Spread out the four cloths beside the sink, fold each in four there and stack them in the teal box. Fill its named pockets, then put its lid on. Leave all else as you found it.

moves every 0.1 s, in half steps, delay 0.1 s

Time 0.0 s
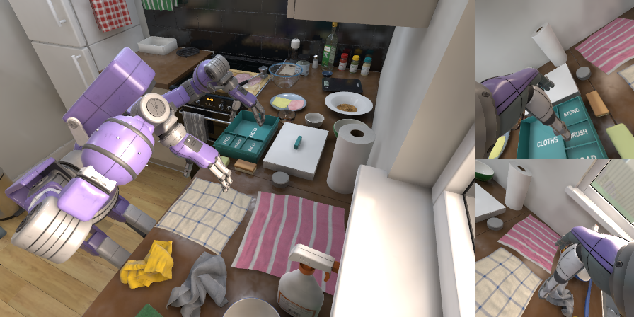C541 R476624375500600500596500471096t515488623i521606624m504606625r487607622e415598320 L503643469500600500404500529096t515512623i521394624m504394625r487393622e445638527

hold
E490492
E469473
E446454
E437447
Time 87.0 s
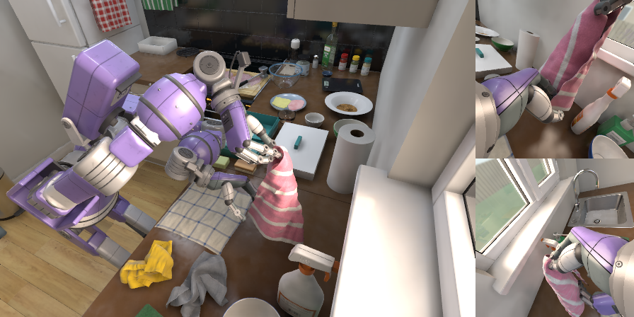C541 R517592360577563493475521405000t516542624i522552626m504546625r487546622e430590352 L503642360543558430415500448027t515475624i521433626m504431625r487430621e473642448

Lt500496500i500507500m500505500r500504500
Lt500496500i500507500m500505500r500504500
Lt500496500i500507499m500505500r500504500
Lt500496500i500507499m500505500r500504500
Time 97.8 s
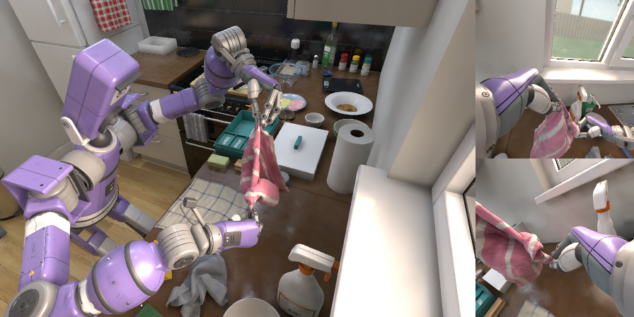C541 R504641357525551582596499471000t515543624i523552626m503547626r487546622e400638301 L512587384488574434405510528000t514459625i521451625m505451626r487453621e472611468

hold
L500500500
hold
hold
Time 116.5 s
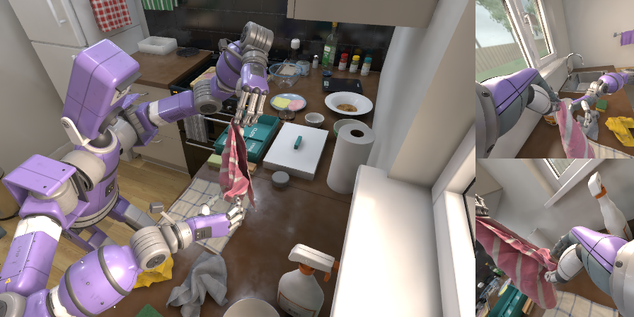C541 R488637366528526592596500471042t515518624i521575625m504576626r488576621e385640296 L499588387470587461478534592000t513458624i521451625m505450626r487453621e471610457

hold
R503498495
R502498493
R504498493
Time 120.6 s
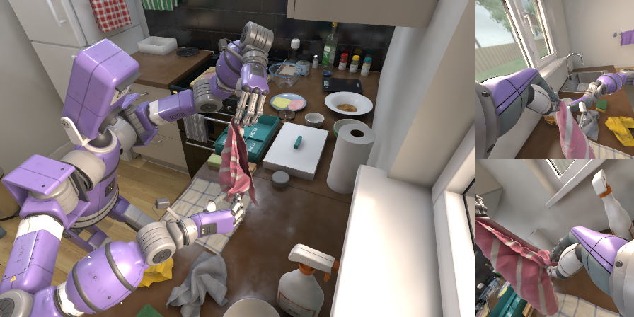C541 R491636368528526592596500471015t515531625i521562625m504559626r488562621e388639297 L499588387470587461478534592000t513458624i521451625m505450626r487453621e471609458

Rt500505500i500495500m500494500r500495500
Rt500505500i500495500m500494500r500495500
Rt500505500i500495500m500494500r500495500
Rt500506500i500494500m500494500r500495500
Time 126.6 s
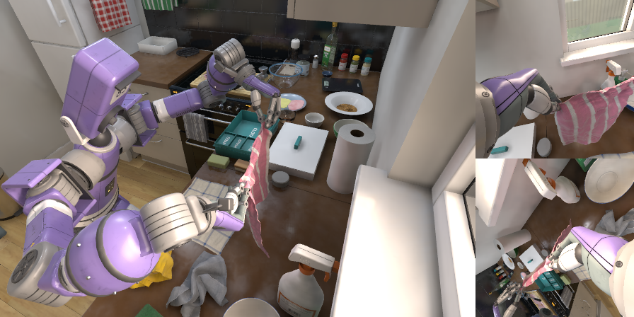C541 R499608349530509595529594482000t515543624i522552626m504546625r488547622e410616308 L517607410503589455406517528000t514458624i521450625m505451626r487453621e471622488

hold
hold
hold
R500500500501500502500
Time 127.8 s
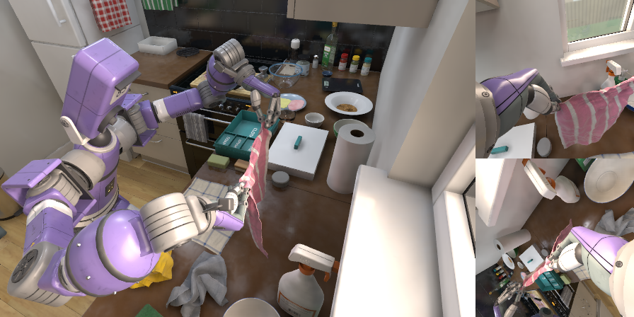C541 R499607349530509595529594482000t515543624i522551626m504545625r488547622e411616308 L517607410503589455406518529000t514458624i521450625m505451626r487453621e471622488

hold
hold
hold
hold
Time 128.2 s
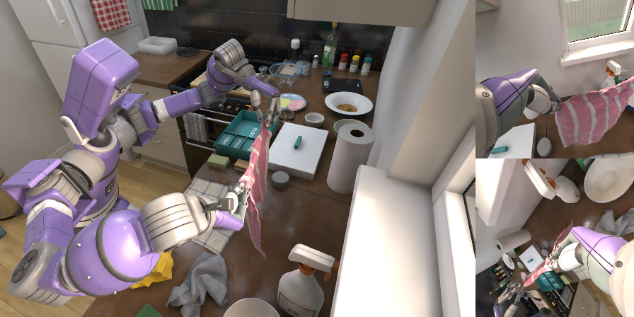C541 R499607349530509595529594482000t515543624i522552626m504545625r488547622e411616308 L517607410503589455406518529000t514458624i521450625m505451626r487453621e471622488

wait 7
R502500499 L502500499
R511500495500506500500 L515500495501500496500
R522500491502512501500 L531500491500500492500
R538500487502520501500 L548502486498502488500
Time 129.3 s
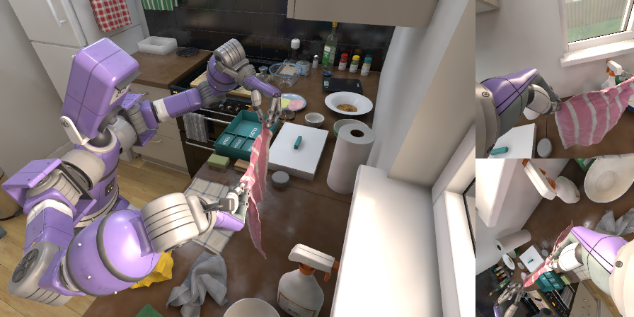C541 R500607349532509594529594481000t515543624i522552626m504545625r488547622e411616309 L518607410504589455406519529000t514458624i521450625m505451626r487453621e471622487

R547502484503526503500 L561502482499502482500
R553500482505532503500 L571502479498502478500
R553500482505536503500 L573500478498504478500
R551500483505536503500 L570502477499504477500
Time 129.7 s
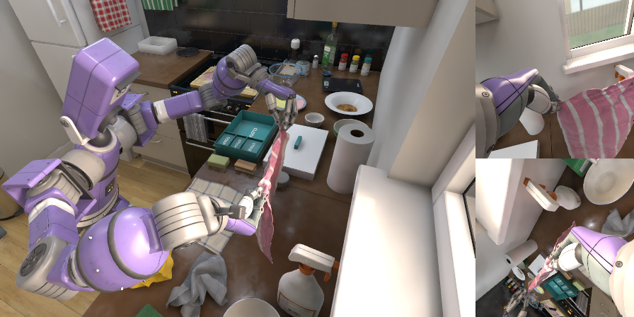C541 R510608345548507587523595480000t515543624i522551626m504545625r488547622e414615311 L531607406514588454409530530000t514458624i521450625m505451626r487453621e473624483

R548502486505534503500 L565502479500502479500
R544502487505532503500 L559502482499502482500
R538500489505530503500 L554502484499504482500
R533502490503528503500 L548504486499502484500
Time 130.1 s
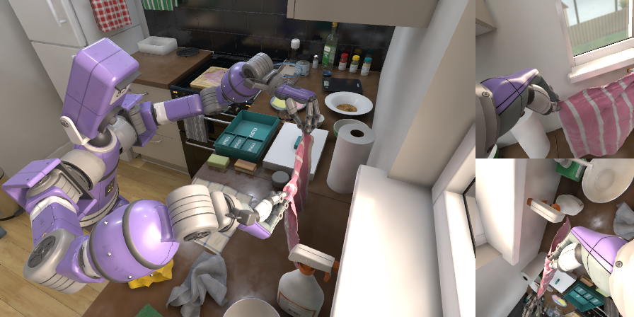C541 R521608342568505573516596478000t515543624i522551626m504545625r488547622e416613313 L546607401525585453416543533000t514458624i521451625m505451626r487453621e474624476

R529502491503526503500 L542504487498502486500
R525502494503524503500 L536502487498502486500
R522502496502522501500 L533502490498502488500
R518504497502518501500 L527502492501502489500
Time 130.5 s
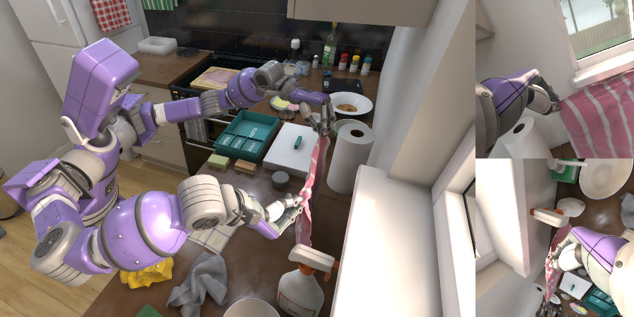C541 R528608339581505559509597478000t515543624i522551626m504545625r488547622e419611316 L556608398533581452422552534000t514458624i521451625m505451626r487453621e475625470

R513504496502516501500 L521502494500502492500
R511502497502514501500e498488507 L517504493500502492500
R508504500502512501500 L515504495500500494500e499498496
R506504498501508502500 L510504499501500496500
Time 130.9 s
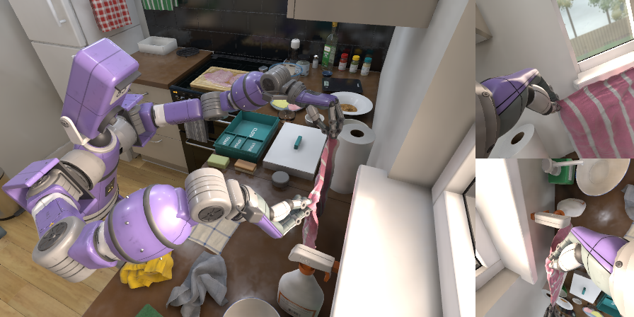C541 R532609338587505548506598479000t515543624i522551626m504545625r488547622e419610318 L561609397537579451426557535000t514458624i521451625m505451626r487453621e475625467

R504504499500506500500 L506502498501500496500
R500510500 L502510499
R495514504500502500500 L496514501500502500500
R484526509 L486526508501502502500
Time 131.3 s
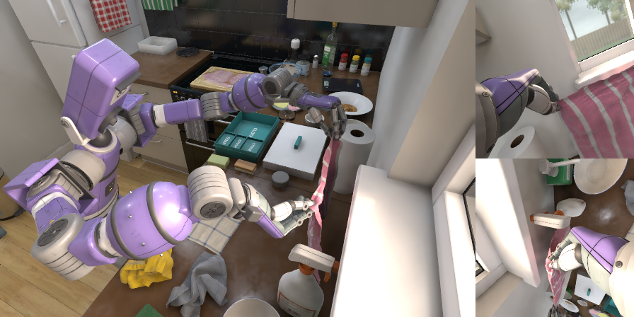C541 R533610338590505544505598479000t515543624i522551626m504545625r488547622e419609318 L562609396539578452427559536000t514458624i521451625m505451626r487453621e475625467

R474536512 L475534514503500503500
R469540515 L469540515504500505500
R471536515 L470536513502502508500
R470536513501496502500 L473536514500502508500
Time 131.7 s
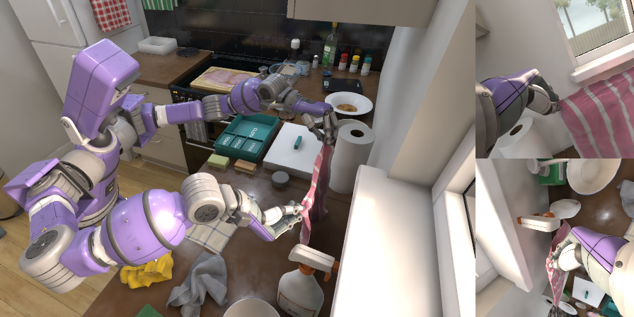C541 R528617340590505544505598479000t515543624i522551626m504545625r488547622e414612313 L558616399537580453426557537000t514458624i521451625m505451626r487453621e475631474

R472534512501494502500 L473534514500502508500
R472532512500494500500 L473532514501502510500
R471534515500494500500 L473532514501502510500
R473532514500494500500 L473532514501502510500
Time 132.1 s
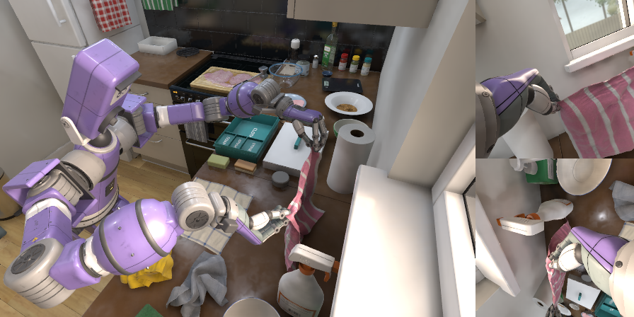C541 R522624343588505546505598479000t515543624i522551626m504545625r488547622e409615308 L552624402532582453423552538000t514458624i521451625m505451626r487453621e474636480

R472532512501494502500 L473532514500504508500
R470532513499494502500 L473532514500504508500
R471532515495494504500 L472532517500502508500
R471530515493494506500 L471530515500502508500e489510533
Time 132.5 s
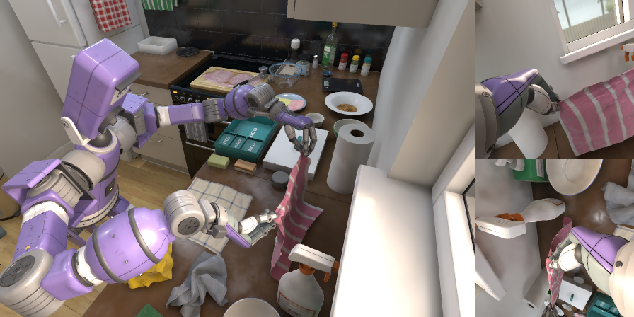C541 R516631346586506550505598479000t515543624i522551626m504545625r488547622e405618304 L545631405525584452421546540000t514458624i521451625m505451626r487453621e472641487

R471528515491496511500 L473530514500502508500
R470528513489496512500 L471530515500502508500
R473528514487496512500 L471530515500502508500
R471530515486496515500 L471532515500502508500
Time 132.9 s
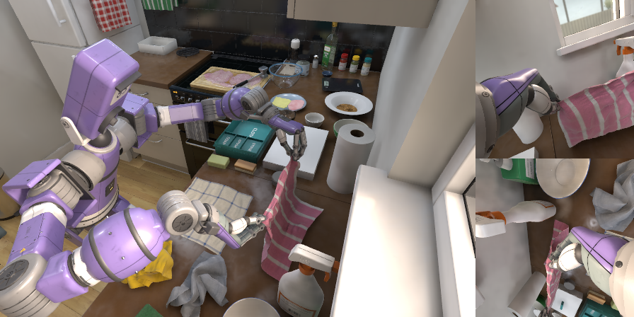C541 R509638349584515552500596473000t515543624i522551626m504545625r488547622e402619303 L539638408520586452419542541000t514458624i521451625m505451626r487453621e470644493

R472528517486496515500e501488504 L471530515500502508500
R472528517488496514500e501488504 L471530515500502508500
R472526517489498514500e501488504 L471532515500502508500
R471528515491498513500 L474530516500500508500
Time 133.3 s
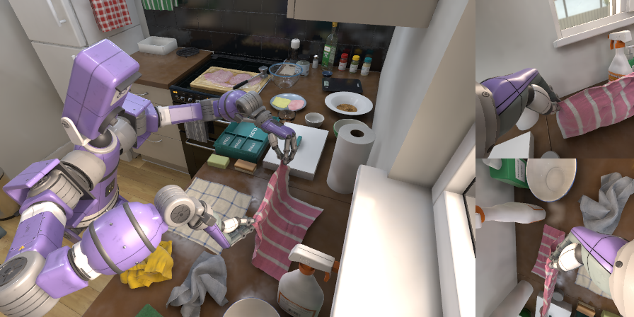C541 R502646353580530552490592462000t515543624i522551626m504545625r488547622e402616304 L532645412514587452417536542000t514458624i521451625m505451626r487453621e466648501

R471528515493500512500 L471532515500500506500
R471530515495500512500 L471532515500502506500
R471528515498502513500 L471530515500502506500
R471530515500502515500 L471530515500502506500
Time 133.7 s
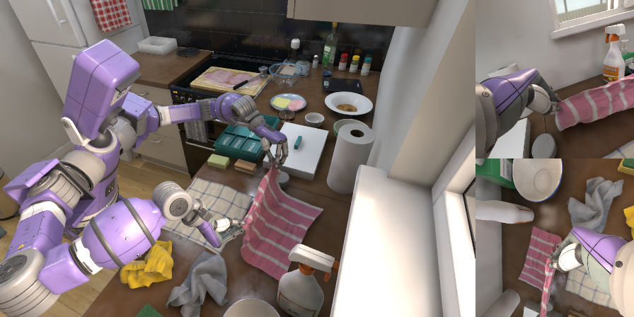C541 R496651356577538551483589458000t515543624i522551626m504545625r488547622e402616304 L526651415510587452416533542000t514458624i521451625m505451626r487453621e463650505

R471528515503502516500 L471532515500502506500
R471528515503502516500 L471532515500502506500
R471528515503502516500 L471532515500500506500
R471528515503504516500 L471532515500500506500
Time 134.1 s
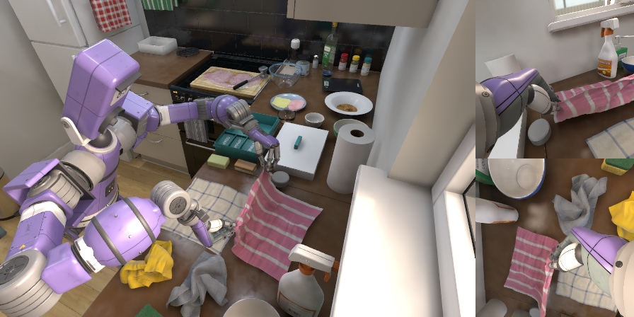C541 R490658359573546550473587460000t515543624i522551626m504545625r488547622e402617304 L519658418506587452415529543000t514458624i521451625m505451626r487453621e458652511

R472526517503504516500 L471530515500502506500
R472526517501502516500 L471530515502502506500
R471526515500502515500 L471532515502500506500
R471526515498502513500e505496503 L471530515502500506500
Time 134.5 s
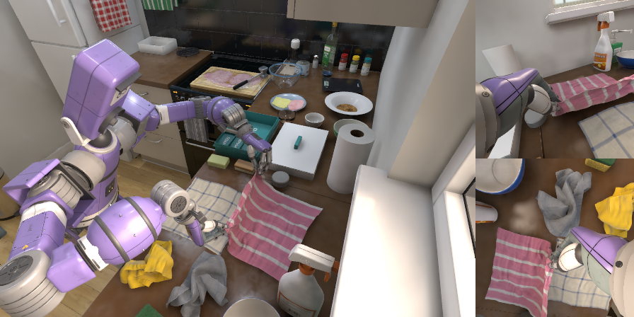C541 R483664363569554549461584462000t515543624i522551626m504545624r488547622e403617304 L513665421502588452414526544000t514458624i521451625m505451626r487453621e454653516

R471526515498500513500e506492505 L471530515502500506500
R472526517498500513500 L471530515502500506500
R472526517497500511500 L471532515502500506500
R473522514497500509500 L473528514504500505500
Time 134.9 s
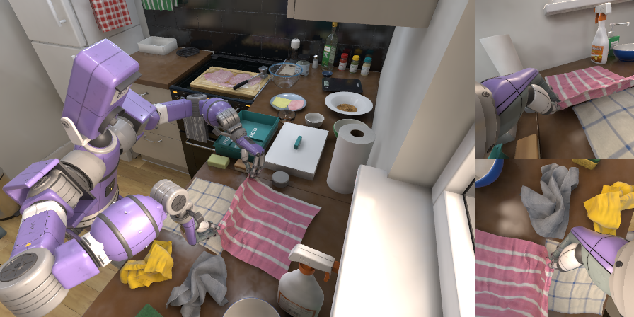C541 R477670366564561548453579461000t515543624i522551626m504545624r488547622e405617305 L506672424499588453413522544000t514458624i521450625m505451626r487453621e449653521

R474520512497500509500 L473528514
R478518511498500509500 L478522511501502504500
R482516510498500507500 L482518510501500504500
R488510508497500505500 L487514506
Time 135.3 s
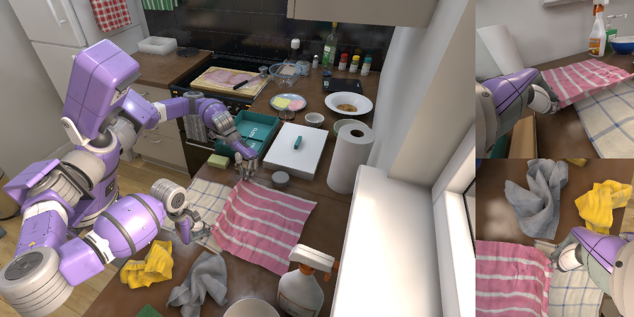C541 R471675369559566546448575459000t515543624i522551626m504545624r488547622e406617305 L501677427496589454412519544000t514458624i521450625m505451626r487453621e444652525

R493506504499500504500 L491510505502500501500
R496504501
hold
R500500500
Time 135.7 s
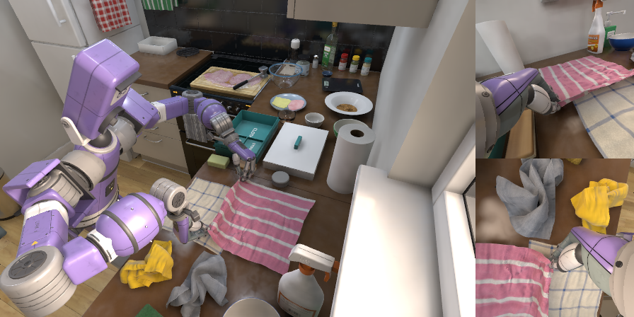C541 R469676370558568546446573459000t515543624i522551626m504545624r488547622e407617306 L499679428495589455412517544000t514458624i521450625m505451626r487453621e443652526

hold
Rt505536478i496475487 Lt506463479i497524487r500499500
Rt503523488i498486494m501500498r499507501 Lt504476488i498513494m500503496r499492501
Rt501496498i499508500m500515501r499517501 Lt502504498i500491500m499484501r499483502
Rt500474500i499521500m500533503r499529501 Lt501524501i500478501m499471502r499475501
Rt499469501i497525499m500529502r500521500 Lt503528501i501473500m500476500r500477499
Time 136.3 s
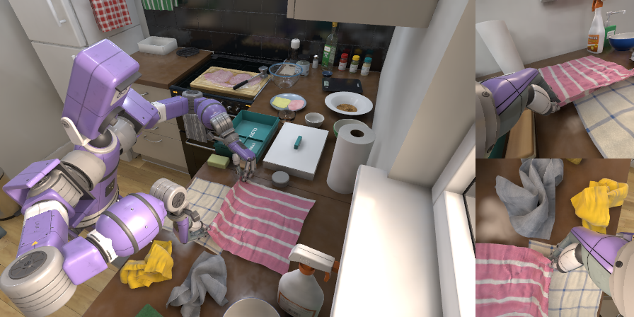C541 R469676370558568546446573459000t516544623i524553626m504548624r487554622e407617306 L499679428495589455412517544000t513458623i520449625m504447625r487446622e443652526

Rt499474501i498521498m500518499r501510499 Lm500486498r501486499
Rt500491500i499509499r501505499 Lt500509500r501493499
Rt500499500i500502500 Lt500501500i500498500
hold
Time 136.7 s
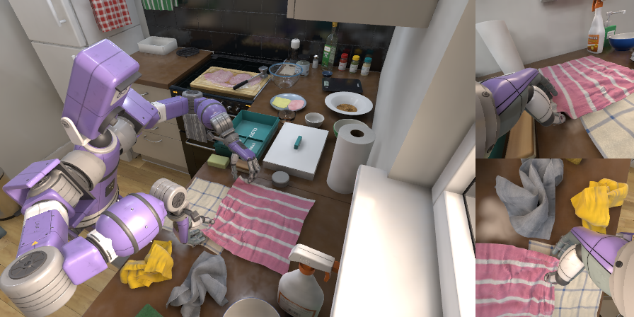C541 R469676370557568546446573459048t515515624i521578625m504577625r487575622e407617306 L499679428495589455412517544047t515485625i521422626m504423625r487423622e443652526

hold
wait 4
R498500501 L498500501
R491500498 L494498502
R484498494 L487494506
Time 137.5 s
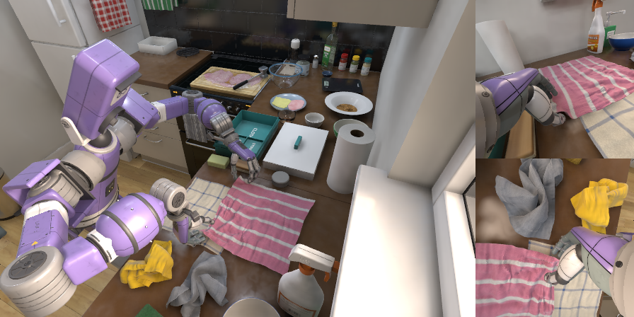C541 R469676370557568546446573459047t515516624i521577625m504577625r487578622e407617306 L498679428495589455412517544046t515484625i521423626m504423625r487422622e443652526

R477496492 L479490508
R472494492498500501500 L478488509
R479490492496498501500 L483482507
R489484491492494502500 L489478503502500499500
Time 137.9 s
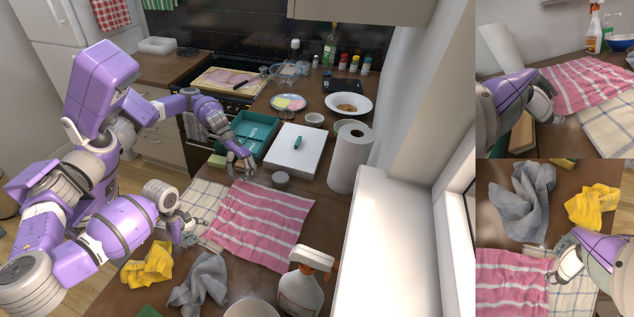C541 R464675368557568545446573458047t515516624i521577625m504577625r487578622e403618304 L494677430495589455412517544046t515484625i521423626m504423625r487422622e441650528

R496476493486490502500 L492474500506500500500e508484498
R498470494478486504500 L493472498508498500500e514490492
R499466496475480506500 L494470495510498499500e517500489
R499464498473476506500 L494472493510498499500e522502483
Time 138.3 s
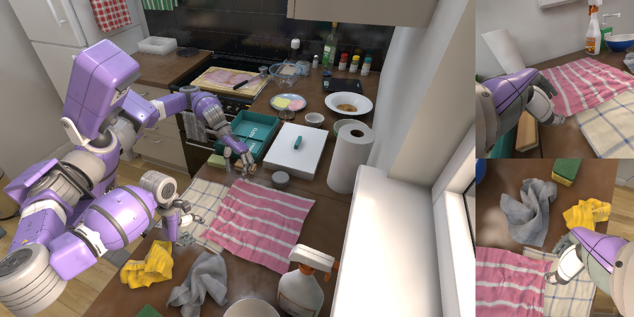C541 R462670366552575541449566445047t515516624i521577625m504578625r487578622e404614305 L493671430496591460412515544046t515484625i521423626m504423625r487422622e441647528

R502472499475478506500 L496478493510498499500
R502478499476478505500 L496484495511500501500
R502486499481478506500 L500488494510500499500
R506492498485478507500e513482517 L502492491508500500500
